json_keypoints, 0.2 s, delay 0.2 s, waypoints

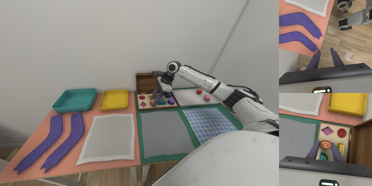R 486 -359 822, 14 32 -94, 91 -41 0, 48. L 400 300 934, 0 0 -100, -100 0 0, 44. Base. Head -31 39. Camera 143 -44 1272, 66 -40 -64, -51 -86 0
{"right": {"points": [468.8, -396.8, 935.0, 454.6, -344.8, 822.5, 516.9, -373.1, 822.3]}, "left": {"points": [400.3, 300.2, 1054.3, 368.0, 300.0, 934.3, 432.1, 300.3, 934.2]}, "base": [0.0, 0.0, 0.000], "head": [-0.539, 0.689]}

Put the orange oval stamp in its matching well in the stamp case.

{"right": {"points": [468.5, -396.6, 934.5, 449.8, -342.3, 821.9, 521.8, -375.7, 821.8]}, "left": {"points": [400.4, 299.8, 1054.6, 368.1, 299.8, 934.7, 432.2, 300.3, 934.5]}, "base": [0.0, -0.1, 0.000]}
